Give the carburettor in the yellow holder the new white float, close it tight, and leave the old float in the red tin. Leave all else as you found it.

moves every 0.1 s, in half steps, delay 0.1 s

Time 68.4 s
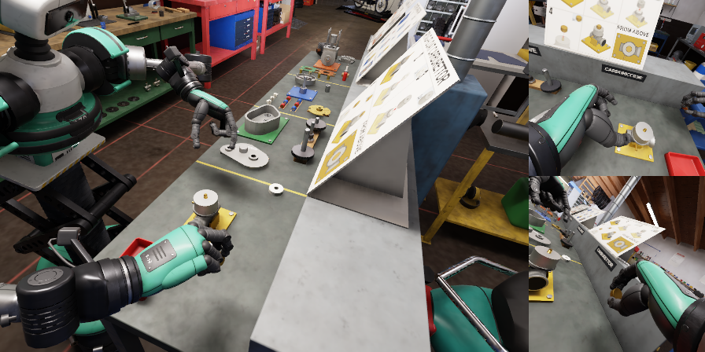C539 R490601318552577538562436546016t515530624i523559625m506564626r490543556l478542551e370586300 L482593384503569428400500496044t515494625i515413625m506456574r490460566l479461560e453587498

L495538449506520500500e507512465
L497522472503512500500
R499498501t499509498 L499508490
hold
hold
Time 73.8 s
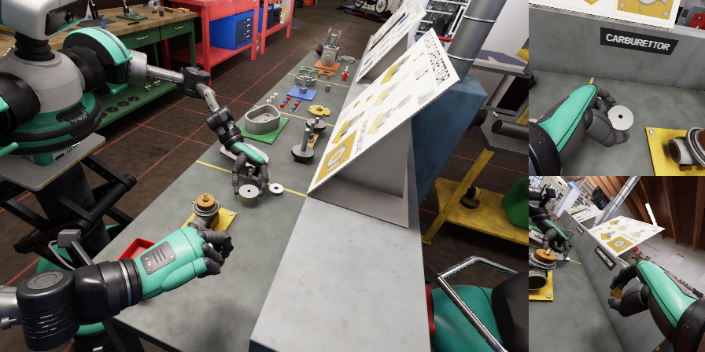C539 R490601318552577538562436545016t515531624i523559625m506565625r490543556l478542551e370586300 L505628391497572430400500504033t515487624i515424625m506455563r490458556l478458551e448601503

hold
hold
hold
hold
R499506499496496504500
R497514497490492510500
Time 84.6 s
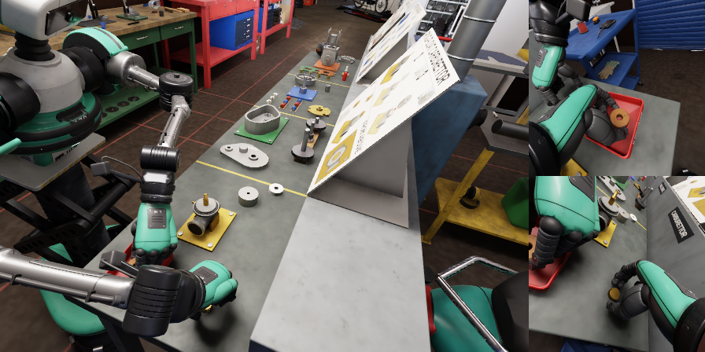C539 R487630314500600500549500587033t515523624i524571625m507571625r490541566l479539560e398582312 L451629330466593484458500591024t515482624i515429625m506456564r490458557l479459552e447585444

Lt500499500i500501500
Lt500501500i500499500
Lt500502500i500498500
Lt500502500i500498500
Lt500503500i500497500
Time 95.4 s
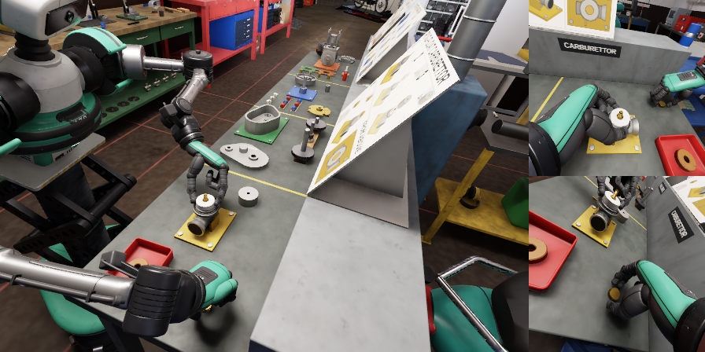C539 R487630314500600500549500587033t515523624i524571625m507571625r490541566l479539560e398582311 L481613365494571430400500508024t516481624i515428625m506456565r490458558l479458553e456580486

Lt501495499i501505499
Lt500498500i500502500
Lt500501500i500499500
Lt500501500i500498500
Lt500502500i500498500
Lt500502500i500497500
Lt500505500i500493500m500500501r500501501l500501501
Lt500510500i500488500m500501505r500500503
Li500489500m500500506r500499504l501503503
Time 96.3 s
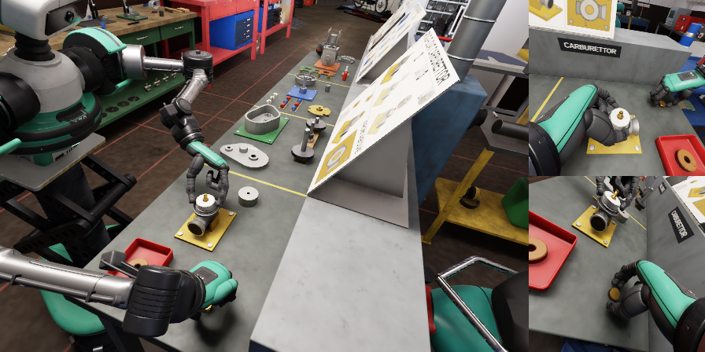C539 R487630314500600500549500587033t515523624i524571625m507571625r490541566l479539560e398582312 L481613365494571430400500508032t516486624i515422626m506456566r490458559l478459553e456580486

Lm500500506r500499504l501502503
Lm500500505r500500502l500501503
Lr500500502l500500502
Lt499500500r500501501l500500502
Lr500501501
L500496500r500501501l500500502
L500476500r500501501e500482500
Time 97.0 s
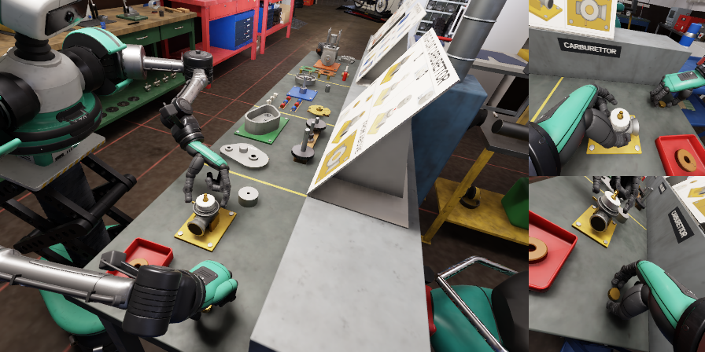C539 R487630314500600500549500587033t515523624i524571625m507571625r490541566l479539560e398582312 L481613365494571430400500508043t515493624i515413626m506456574r490458564l479461558e456580486

L501456504e500472503
L511444520500498500500r500501501e497468517
L525446540
L545464562500498500500r500501501
L555490578500498500500
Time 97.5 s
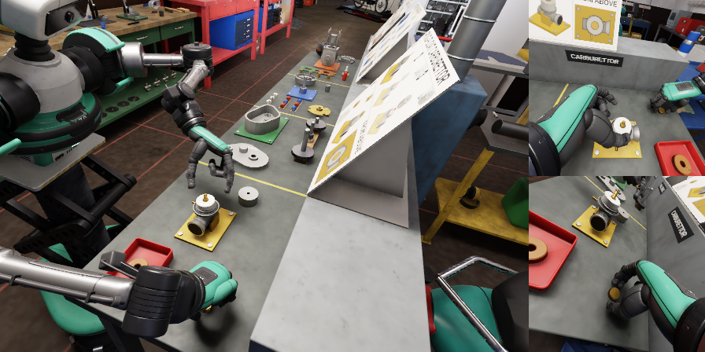C539 R487630314500600500549500587033t515523624i524571625m507571625r490541566l479539560e398582312 L484601371495571430400500507043t515493624i515413626m506456574r490460565l478461560e454574493

L561504586e481504575
L561508586500498500500e479502569
L561518584e479508561
L555534578500496500500e479516552
L541558558
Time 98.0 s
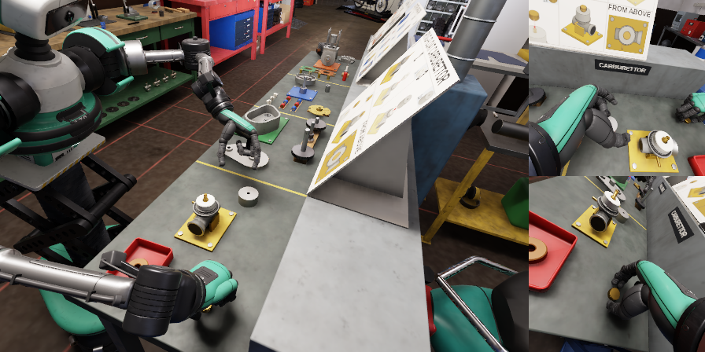C539 R487630314500600500549500587033t515523624i524571625m507571625r490541566l479539560e398582311 L500604393497571430400500505043t515493624i515413626m506456574r490460566l478461560e449576510

L524570535500498500500
L510570516501498501500
L503550506
L500524500
hold
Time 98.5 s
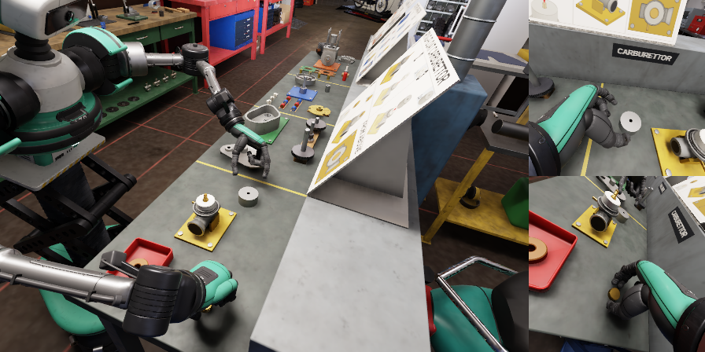C539 R487630314500600500549500587033t515523624i524571625m507571625r490541566l479539560e398582312 L504619400497571430400499503043t515493624i515413626m506456574r490460566l478461560e448583512

L499500499
hold
hold
L500508489
L500518475
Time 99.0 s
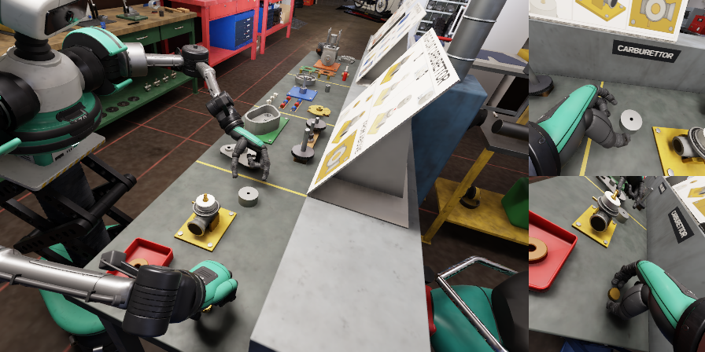C539 R487630314500600500549500587033t515523624i524571625m507571625r490541566l479539560e398582312 L505620399498571430400500503043t515493624i515413626m506456574r490460566l478461560e448583511

L500530466e514510469
L500534463
L500532469
L499524479
L499512490
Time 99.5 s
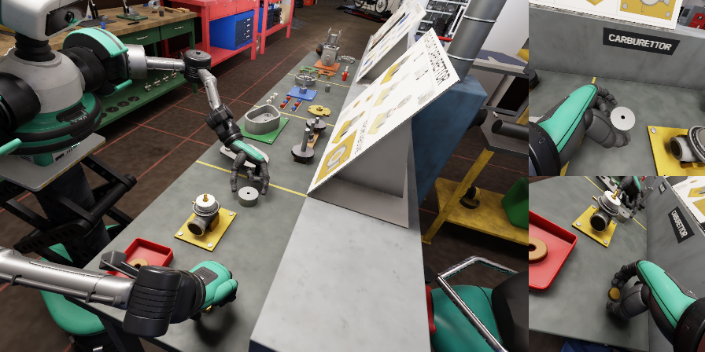C539 R487630314500600500549500587033t515523624i524571625m507571625r490541566l479539560e398582311 L505627391497571430400499503043t515493624i515413626m506456574r490460566l478461560e451587504

hold
hold
Rt500503500i500498500m500498500 Lt500497500i500502500
R500502500t500505500i500496500m500496500 L499496501t500495500i500504500
Rt500505500i500496500m500496500 L499478501
Rt500505500i500496500m500496500 L500454500t500495500i500504500
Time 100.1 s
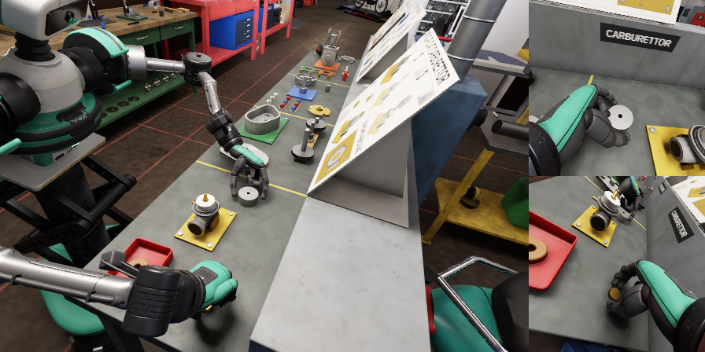C539 R487630314500600500549500587027t515526624i524568625m507569625r490541566l479539560e398582312 L505628390498571430400499503039t515490624i515416626m506456574r490460566l478461560e451587504

Rt500504500i500496500m500496500 L500428500i500504500e501462501
Rt500504500i500496500m500496500 L499408499501502499500t500496500i500505500e501452501
Rt500499500i500496500m500495500 L493398493i500505500e501452499
Rt500499500i500495500m500501500 L483404483500504500500t500497500i500505500e503458492
Rt500505499i500499500m500499500 L465420465t500497500i500506500e507466476
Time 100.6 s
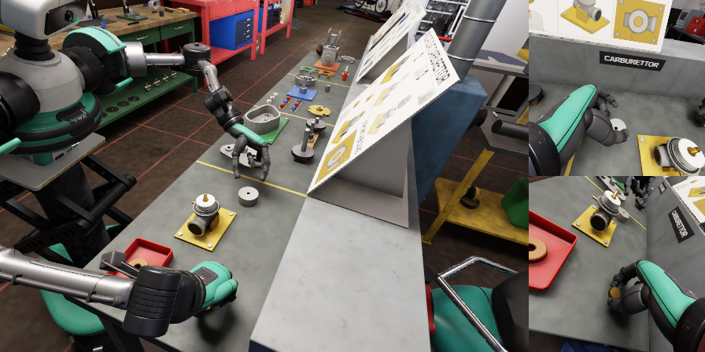C539 R487630314500600500549500587021t515528625i524563625m507564626r490541566l479539560e398582312 L504607389498572430400500504030t515485624i515422626m506456574r490460566l478461560e452576504

Rt501513497i500499499m500497499r500500498l500500498 L446442446500504500500t500496500i500506500e510472465
Rt501514496i499498498m499495498r500500497 L434470433t500496500i500506500e513482451
Rt501509498i499497499m499496498l500500497 L431486428500502500500t500496500i500506500e513486442
Rt501509498i499495499m500495498r500500497 L431498428500502500500t500496500i500506500e512494441
Rr500500497l501500498 L437504436t500496500i500506500e509496443
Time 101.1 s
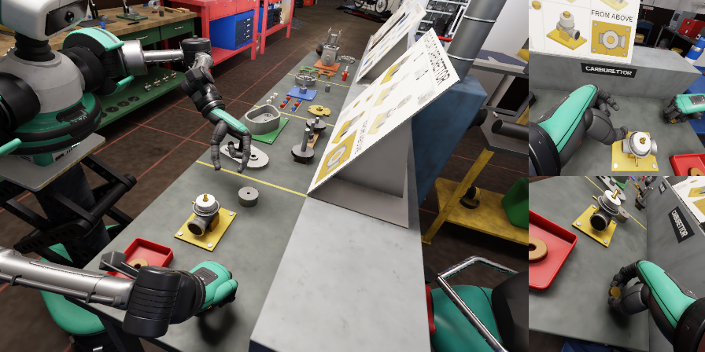C539 R487630314500600500549500587018t515531624i524564625m506565625r490541563l479539557e398582312 L489597374496572431400500506021t515480624i515431626m506456574r490460566l478461560e455571491

Rl501501498 L453514456499502499500t500496500i500506500e506504460
Rr500500497l501501498 L475522474t500496500i500506500e503508480
L490518490t500496500i500506500
Rr500501497l500500498 Lt500496500i501507500
Lt500496500i501507500
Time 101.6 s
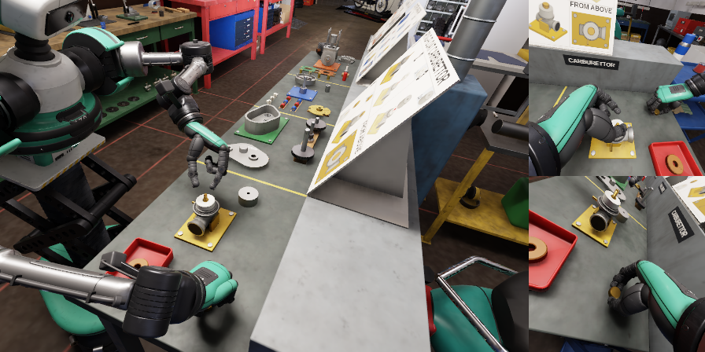C539 R487630314500600500549500587018t515531624i524563625m507565625r490541559l479540554e398582312 L481600365495572430400501507012t515475624i515439626m506456574r490460566l478461560e455572486

Rl500500498 Lt500496500i501507500
Rr499501498 Lt500495500i501507499
Lt500495500
Rr499501499l500501499 Lt500495500
Lt500495500
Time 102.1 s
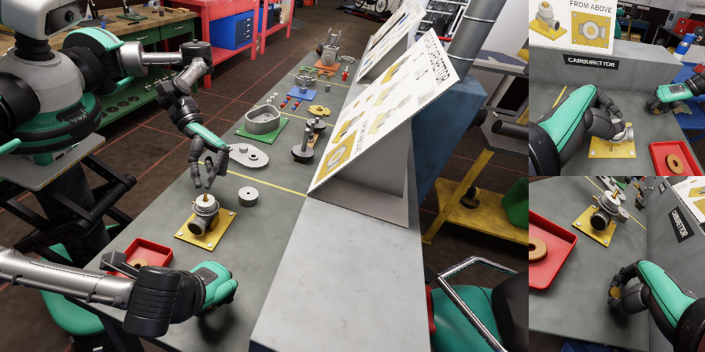C539 R487630314500600500549500587018t515531624i524563625m507565625r490542556l479540552e398582312 L481601365495572430400501507000t515468624i517449625m506456574r490460566l478461560e455572486

Lt500495500
Lt500495500
Lt500495500
Lt500495500
L506498511t500504500i499491500
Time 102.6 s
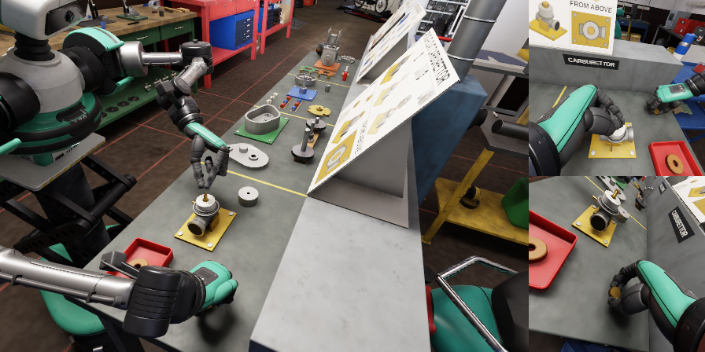C539 R487630314500600500549500587018t515531624i524563625m507565625r490542556l478541551e398582312 L481601365495572430400501507000t515462625i517449625m506456574r490460566l478461560e455572486

L518498527t500510500i498486500
R499498501 L530500544t500516500i498482500
L535500552501498501500t500518500i499481500
L538500555t500519499i500482500
L538498555500498500500t500518499i500482500e489498548
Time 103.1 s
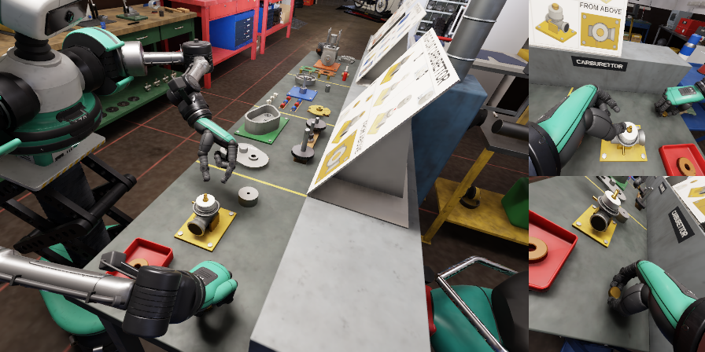C539 R487630314500600500549500587018t515531624i524563625m507565625r490542556l478541551e398582311 L487600375496572431400500507021t515478625i515428625m506456574r490460566l478461560e454574495

L538502555i500488500e487498547
L538506555500498500500t500507500
L535516552
L534524548500498500500
L530532544500498500500
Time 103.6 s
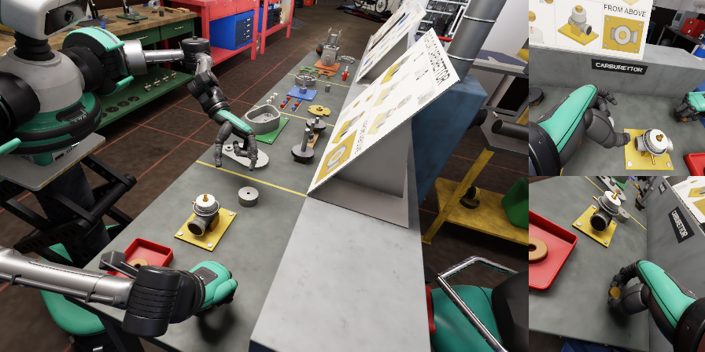C539 R487630314500600500549500587018t515531624i524563625m507565625r490542556l478541551e398582312 L497603389496572430400500505043t515493624i515413625m506456574r490460566l478461560e450575506

L527540538500498500500
L521544533500498500500
L517550526500498500500e493514516
L513548521
L511544517500498500500
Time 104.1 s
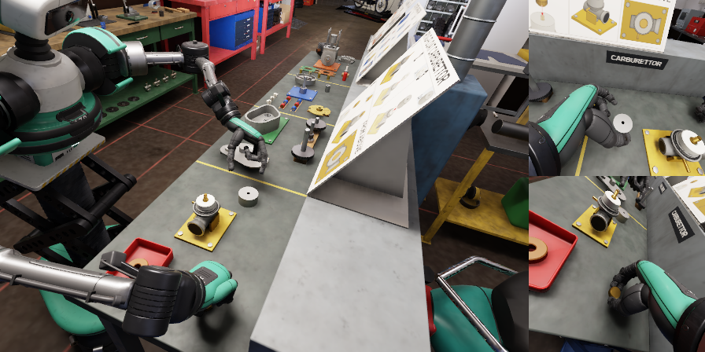C539 R487630314500600500549500587018t515531624i524563625m507565625r490542556l478541551e398582312 L503614397497572430400500504044t515493624i515413625m506456574r490460566l478461560e448580511

L507530513
L503514506
hold
hold
hold
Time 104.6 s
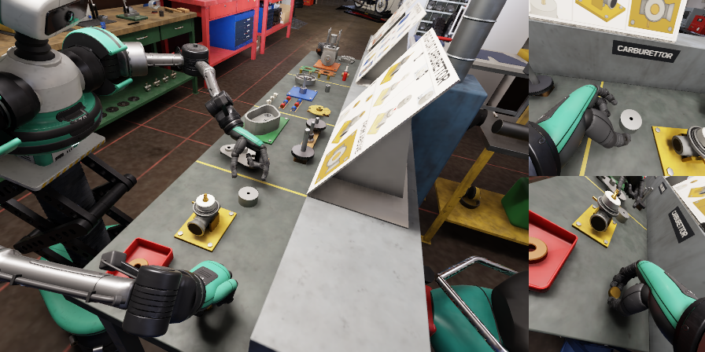C539 R487630314500600500549500587018t515531624i524563625m507565625r490542556l478541551e398582312 L504619399498572430400500503044t515493624i515413625m506456574r490460566l478461560e448582512

L501508487
L501520476
L503530466
L502536462
L500532469
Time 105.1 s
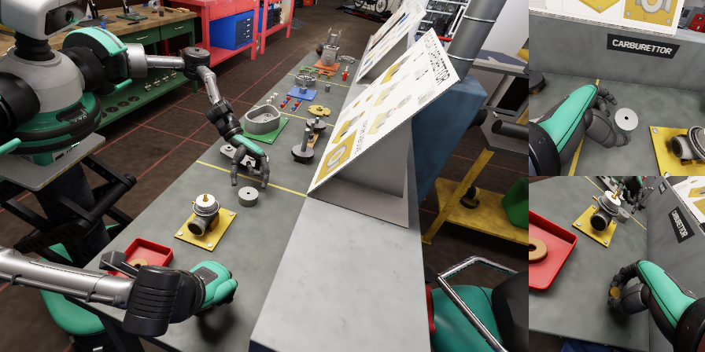C539 R487630314500600500549500587018t515531624i524563625m507565625r490542556l478541551e398582312 L505625393498572430400500503044t515493624i515413625m506456574r490460566l478461560e450585506

L497524480
L499510490
L500504497
hold
hold
Lt500496500i500502500
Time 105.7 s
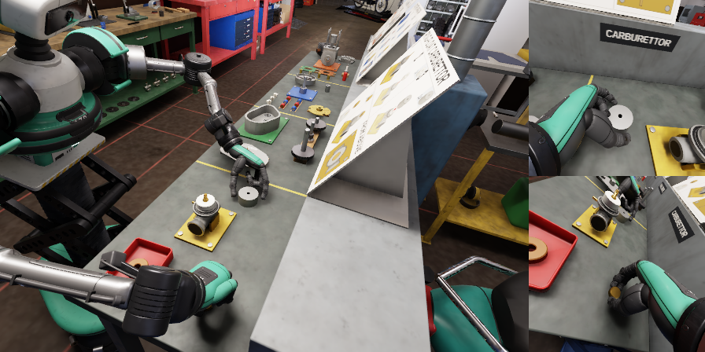C539 R487630314500600500549500587018t515531624i524563625m507565625r490542556l478541551e398582312 L505628390498572430400500503043t515493624i515413625m506456574r490460566l478461560e451587504

Lt500494500i500505500
Lt500494500
Lt500495500i500505500
Li500505500
Lt500497500i500505500
Lt500501500i500501500
Lt501495500i501505500m500500499r500500499l501500499
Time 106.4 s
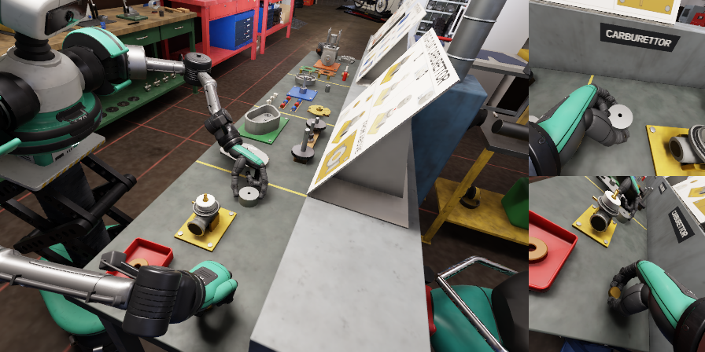C539 R487630314500600500549500587018t515531624i524563625m507565625r490542556l478541551e398582312 L505628390498572430400500503034t515487624i515420626m506456574r490460566l479461559e451587504

Lt501489499i501510499m500500497r500500497l501500497
Lt501485498i501514498
L499496501m500500497r500500497
L499476501t500485498i501516498m500500497r500500497l501499497e501482501
L500452500m500500497e503470503
L500426500t501485498m500500497r500500497e503462503
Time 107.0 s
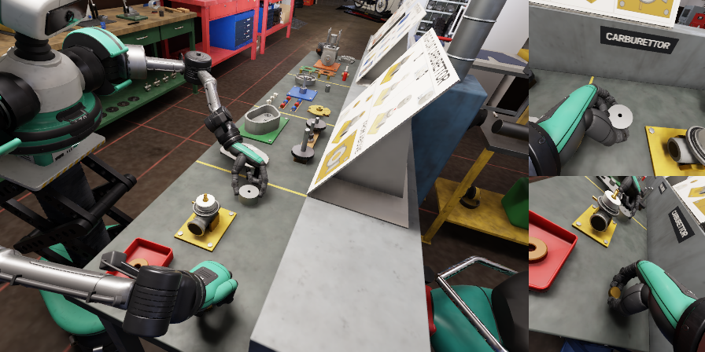C539 R487630314500600500549500587018t515531624i524563625m507565625r490542556l478541551e398582311 L505625390498571430400500503031t515485624i515422625m506456570r490460562l479461555e451586504

L499410499500502500500m500500497r500500497l500500498e501458501
L493398493e501454496
L484402484500504500500m500500497r500499497l500500498e501456490
L465420465e507464473
L446442446501504499500e510472462
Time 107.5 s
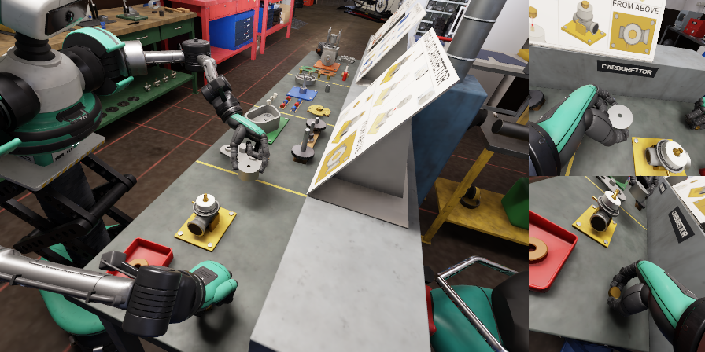C539 R487630314500600500549500587018t515531624i524563625m507565625r490542556l478541551e398582311 L503602388497571430400500504031t515485624i515422626m507456565r490460558l479460552e452576504

L432470432m500499498r499499499l500499499e513482451
L430486426500502500500e513488445
L430500429e512494443
L437504436499502501500r500498499l500499499e509496446
L455514455
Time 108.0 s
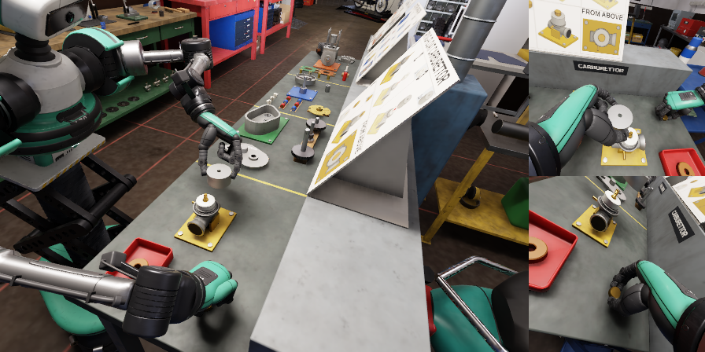C539 R487630314500600500549500587018t515531624i524563625m507565625r490542556l478541551e398582311 L486597370496572431400500506032t515485624i515422626m507455563r490459557l478459551e454571491

L473522476500502500500
R500498500 L490516493
hold
hold
hold
L497512500
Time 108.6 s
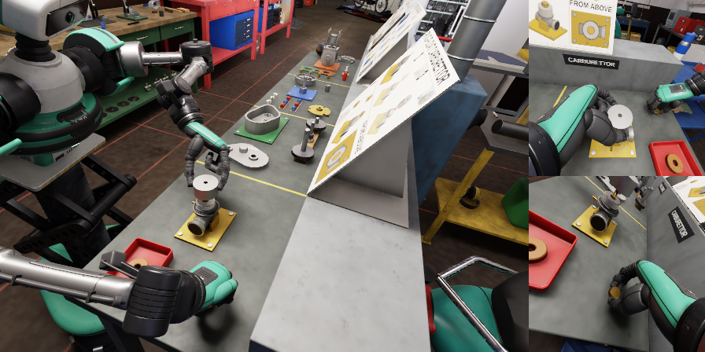C539 R487630314500600500549500587018t515531624i524563625m507565625r490542556l478541551e398582311 L481600366495572431400500508032t515485624i515422626m507455563r490457556l478459551e455572486

L496524499
L497534500
L497534500
L499530501
L499524501
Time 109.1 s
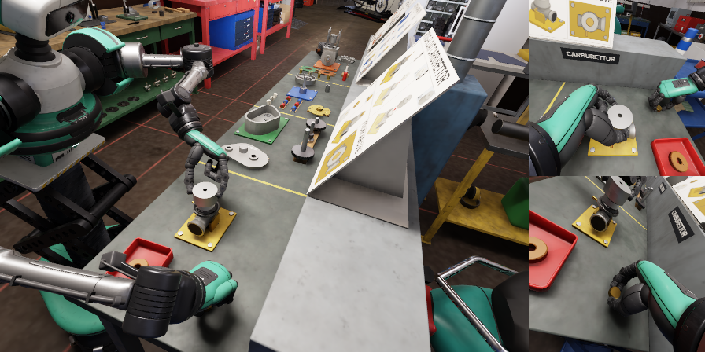C539 R487630314500600500549500587018t515531624i524563625m507565625r490542556l478541551e398582311 L480607365495572431400500508032t515485624i515422626m507455563r490457556l478459551e456576486

L500520500e500504500
L500518500
L500510500
L499504501
hold
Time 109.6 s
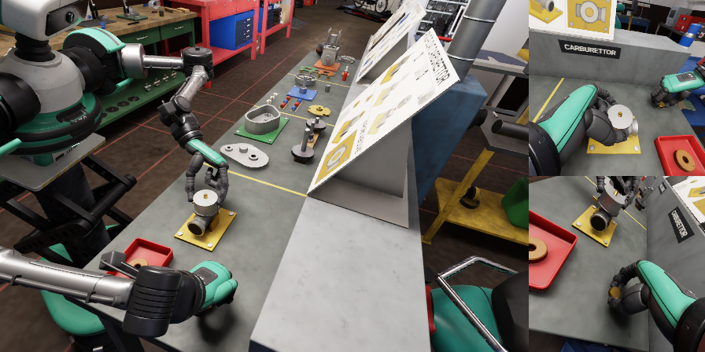C539 R487630314500600500549500587018t515531624i524563625m507565625r490542556l478541551e398582311 L480612365495572430400500508032t515485624i515422626m507455563r490457556l478459551e456577486

hold
R499476504 Lt500489499i501512499
R499450510 Lt500496500i500504500
R497422517 Lt500501500i500499500
R497406520500502500500 L499496501t500501500i500499500
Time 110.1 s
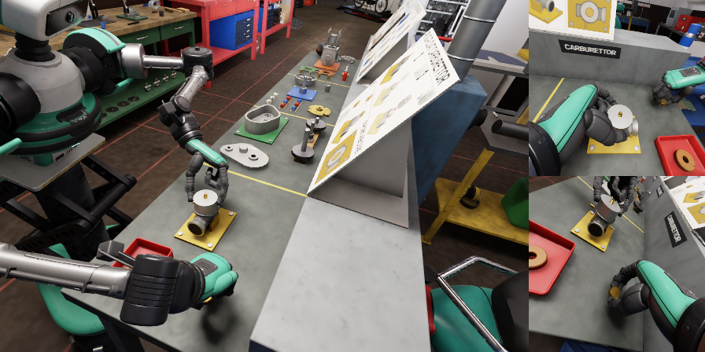C539 R486621316500600500549500587018t515531624i524563625m507565625r490542556l478541551e397579311 L480612365495572431400500508033t515486625i515421626m507455563r490457556l478459551e456577486

R496396527e496456499 L500478508t500502500i500498500
R496398535500502500500e499456501 L503454520t500503500i500498500
R491410554500502500500e496464499 L504438544500498500500t500506500i500495500m500500502r500501501l500501501
R491426574501502501500e494472500 L507434569501494499500t500507500i500492500m500501506r500501502
R488450590501502501500 L511452591503490500500i500494500r500502506l500501504
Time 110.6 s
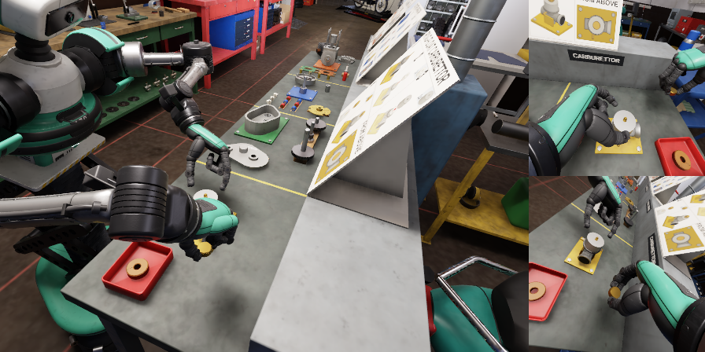C539 R485597327500600500550500587018t515531624i524563625m507565625r490542556l478541551e396570311 L481601374496572431400500505042t515492625i515415626m507456565r490458557l478459551e454572494

R487468600500502500500 L514468605503488500500m500500506r500501504l501501504
R484490606500502500500 L514484610503488500500m500500506l501501506e466494596
R485502607t500510497i499494498r500501500l500501499 L515484609503488500500r500502503e460494590
R486520599t500511497m499494498 L515482606503488500500r500502503l500501504e454496588
R487532586503502500500t500512497i499493498 L512484600504488501500r500501503l500500502e453498578
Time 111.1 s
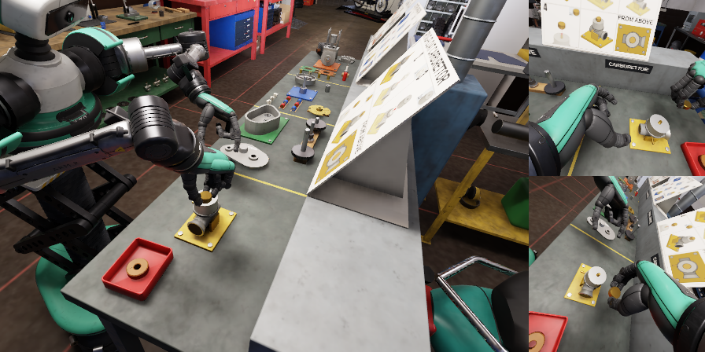C539 R481595354500600499551501586018t515531624i524563625m507565625r490543556l478542551e395569310 L485595401504573432400500495046t515495625i515412626m506456573r490461563l479461558e445570516

R488534565t501513496m500493497 L510488581504492501500m500500501r500500502
R491530542i499493498 L507490555503494500500
R497518520 L504496527r500499502
R500506506500500500500
L500500500
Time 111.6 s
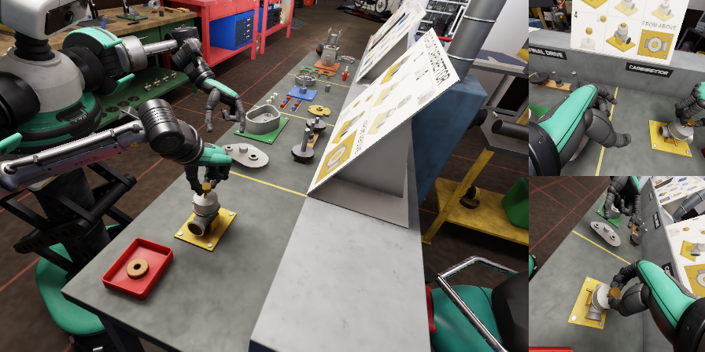C539 R480601364500600500552500585018t514531624i524563625m507564625r490543556l478542551e395571310 L486593414507574433401500490046t515495625i515412626m506456574r490460565l478461559e439571526

hold
hold
R499506499
R497514497
R499518499
R497516500
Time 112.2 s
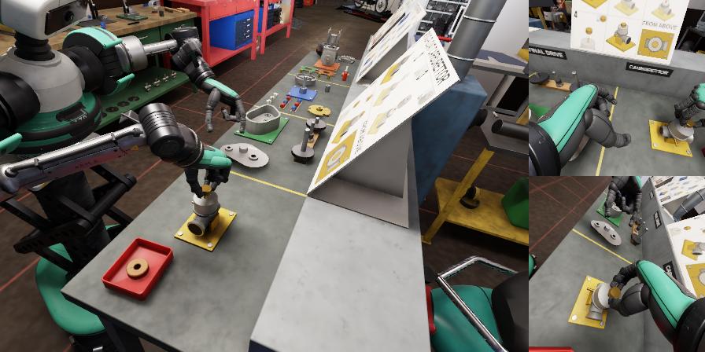C539 R480604363500600500552500585018t514531624i524563625m507564625r490543556l478542551e394572310 L486593414507574434401500490046t515495625i515412626m506456574r490460566l478461559e438571526

R499510501
hold
Rt502513496m499495498
hold
R500500500500502500500
R500500500500516500500
R501502501500536500500
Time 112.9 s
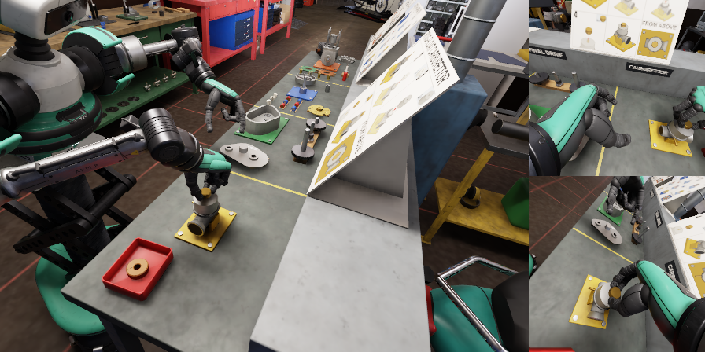C539 R479605363500600500554500584018t515530624i524562625m506564624r490543556l478542551e394572309 L486593414507574434401500490046t515495625i515412626m506456574r490460566l478461559e439571526

R501502501500566500500t502511497i499495498m500496499e468478484
R499500501500590500500
R499500501499602499500t502513497i499495498
R501502501499604499500t503514496i498493498m500494498
R500502500500608500500
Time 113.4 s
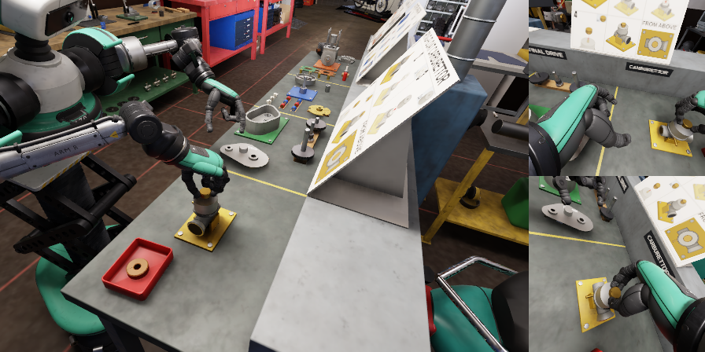C539 R479605364499600500592500539018t515530624i524562625m506564625r490543556l478542551e388567307 L486593414507574434401500490046t515495625i515412626m506456574r490460566l478461559e439571526

R500500500500612500500e542466531
R500500500497616500500t502513496i499493498
R501500499497616500500e573464560
R501500499499616501500
R500500497499616501500e575474578
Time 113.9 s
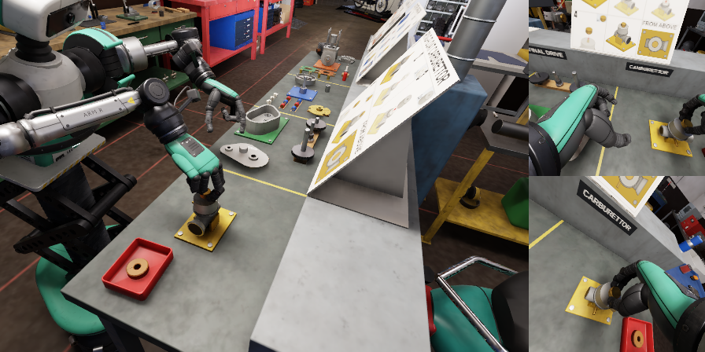C539 R480605364500600501583500444018t516530624i523563625m506564625r490543556l478542551e399560315 L486593414507574434401500490046t515495625i515412626m506456574r490460566l478461559e439571526

R499496499497590503500e554472568 Le500500500
R499490499496544501500
R499490499e503486511
Re500490506
R499492499500500500500
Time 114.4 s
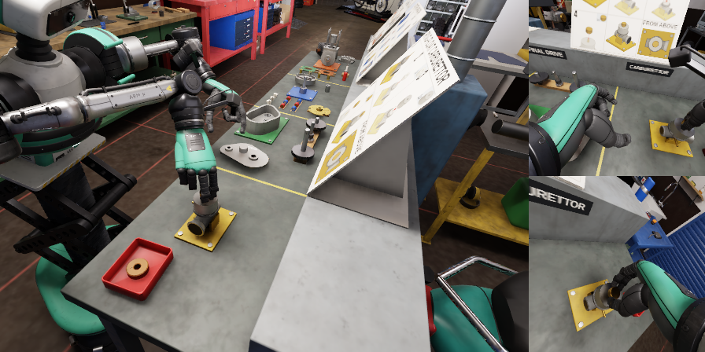C539 R480605364500600500536500407018t516530624i523563625m506563625r490543556l478542551e409554328 L487593414507574433401500490046t515495625i515412626m506456574r490460566l478461559e439571526

R499494499t500514496m500496499
R500498500
hold
hold
hold
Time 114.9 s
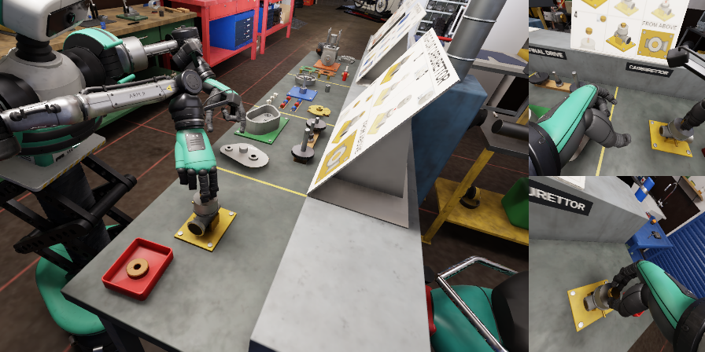C539 R480605364500600500536500407018t515530624i523562625m506563625r490543556l478542551e409554328 L486593414507574433401500490046t515495625i515412626m506456574r490460566l478461559e439571526

hold
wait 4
R499496499500476500500t500509498i499496499m500497499
R497494497500448500500t500502500i500499500m500499500
R497494497503420500500t500499500i500501500m500501500
R497496500503400500500t500499500i500501500m500502500e437514436
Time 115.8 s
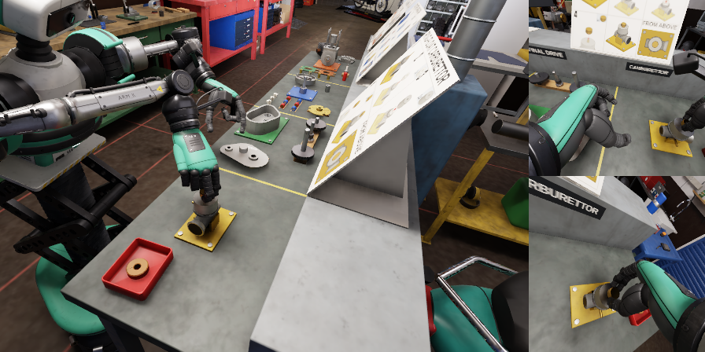C539 R480604364500600500564500423020t516528625i524563625m506563625r490543556l478542551e404555321 L486593414507574433401500490046t515495625i515412626m506456574r490460566l478461559e439571526

R497498500501390501500t499499500i500502500m500503500
R496498501500386500500t499498500i500502500m500503500
R499502501501386499500t499495500i500506500m500505500r500499502l500499501
R499502501503388500500i500506500m500505500r500500504l501497503e456536464
R500500500503390500500r500499504l500498504
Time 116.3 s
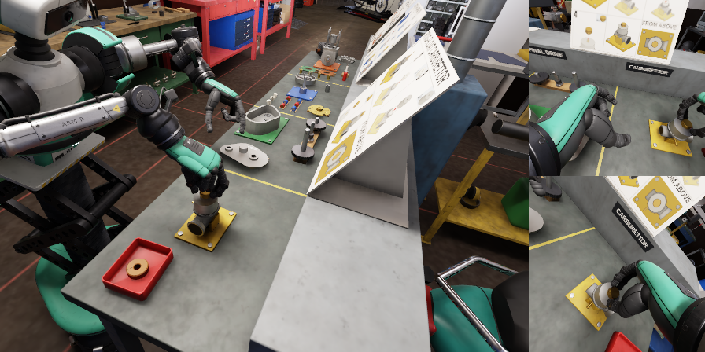C539 R479604364499600499599501511030t515524625i524569625m506569625r490542558l478541552e389563308 L486593414507574433401500490046t515495625i515412626m506456574r490460566l478461559e439571526

R500498500503392500500i500501500r500497504l501498506
R501498499504394499500r500498504
R499500501503396500500r500499504l501500504e534524514
R480504506503426500500r500501503l500500502
R458506511r500500502l500500502
